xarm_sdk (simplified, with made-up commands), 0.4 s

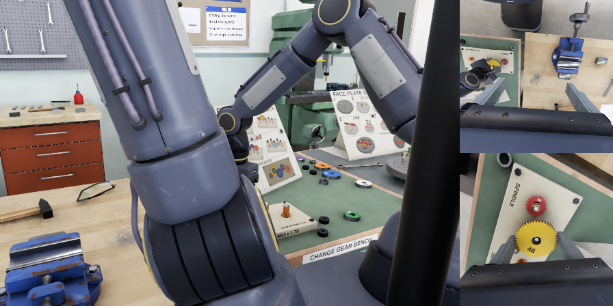R 483 -41 66, 0 0 -100, 88 48 0, 74. L 402 194 417, 0 0 -100, 0 100 0, 110. Base. Camera -228 328 449, 86 -43 -29, -45 -90 1
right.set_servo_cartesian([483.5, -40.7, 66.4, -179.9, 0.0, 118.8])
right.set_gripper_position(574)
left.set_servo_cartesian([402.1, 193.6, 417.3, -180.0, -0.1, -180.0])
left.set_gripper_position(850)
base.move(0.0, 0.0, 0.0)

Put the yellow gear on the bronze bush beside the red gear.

right.set_servo_cartesian([484.2, -41.4, 53.3, -179.8, 0.0, 118.8])
right.set_gripper_position(496)
left.set_servo_cartesian([402.0, 193.7, 417.3, -180.0, -0.1, -180.0])
